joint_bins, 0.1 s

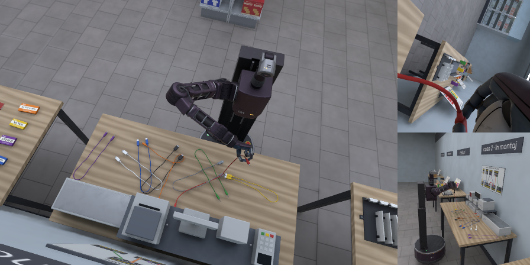R joints 131 45 -125 129 133 1 -98, 440 29 1140, 77 49 -41, -53 85 0, 2, tips 16 28 91, 15 47 92, 6 37 53, -9 35 47, -18 35 43. Torso joints 651. Base. Camera 856 -186 2210, -43 -4 -90, -22 97 6

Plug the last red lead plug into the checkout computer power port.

128 152 137 133 127 107 125 0 128 128 128 128 128 128 128 128 128 128 128 128 128 128 128 128 128 128 128
